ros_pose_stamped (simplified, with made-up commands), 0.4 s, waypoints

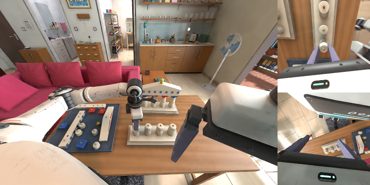R 248 -60 374, 0 0 -100, 1 100 0, 128. L 406 203 122, -1 0 -100, -79 -61 0, 37. Base. Camera 146 42 593, 69 38 -61, 48 -88 0
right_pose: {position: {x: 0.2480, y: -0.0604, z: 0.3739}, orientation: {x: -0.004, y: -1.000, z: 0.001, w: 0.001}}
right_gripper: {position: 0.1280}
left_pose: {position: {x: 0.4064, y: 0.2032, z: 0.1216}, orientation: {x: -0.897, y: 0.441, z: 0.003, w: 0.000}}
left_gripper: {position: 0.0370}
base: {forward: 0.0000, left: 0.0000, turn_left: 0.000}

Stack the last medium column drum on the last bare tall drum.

right_pose: {position: {x: 0.2478, y: -0.0603, z: 0.3735}, orientation: {x: -0.004, y: -1.000, z: 0.001, w: 0.001}}
left_pose: {position: {x: 0.4067, y: 0.2033, z: 0.1183}, orientation: {x: -0.898, y: 0.441, z: 0.001, w: -0.001}}
left_gripper: {position: 0.0240}
base: {forward: 0.0000, left: 0.0001, turn_left: 0.000}
